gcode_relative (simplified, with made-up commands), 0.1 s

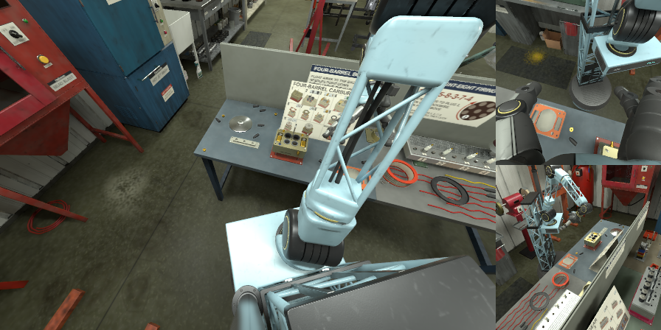R 308 -301 1175, -74 22 -64, 28 96 0, 137, tips 0 -81 176, 30 123 159, 0 79 178, -30 125 157. Base. Camera 9 188 1614, 54 -12 -83, -22 -98 0

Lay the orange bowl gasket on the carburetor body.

G91 G1 X1.3 Y-16.7 Z5.4 A-0.4 B-1.3 C-3.3 S137.3
